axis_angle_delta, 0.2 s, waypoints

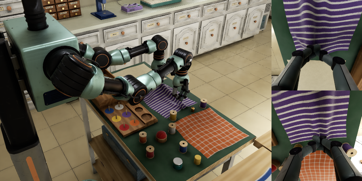R 632 -96 63, 1 0 -100, 100 -2 1, 0, tips 0 3 141, 12 -3 144, -12 4 143. L 640 96 61, 0 0 -100, -100 2 0, 0, tips 0 3 144, 12 2 146, -12 -8 146. Base. Camera -103 -879 827, 43 71 -56, 85 -53 -2

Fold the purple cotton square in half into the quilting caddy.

right position: 0.0 0.0 0.0; rotation: 0.01 1.00 -0.04 0.4; thumb: 0.0 0.2 -0.1; index: 0.0 -0.1 -0.1; middle: 0.0 0.2 0.1
left position: 0.1 0.0 0.1; rotation: 0.10 1.00 0.02 0.2; thumb: 0.0 -2.1 -1.3; index: 0.0 1.6 -0.9; middle: 0.0 1.8 -0.9
base: 0.0 0.0 0.0
